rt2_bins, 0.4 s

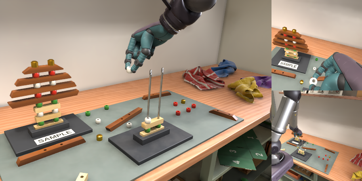R 485 162 253, 6 43 -90, 99 -14 0, 5, tips 15 32 124, 16 60 125, 7 45 63, -10 43 56, -22 42 51. Base. Camera 29 537 394, 71 -62 -33, -64 -77 4

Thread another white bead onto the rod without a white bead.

0 119 70 130 127 128 146 255 128 128 128 128 128 128 128 128 128 128 128 128 128 128 128 128 128 128
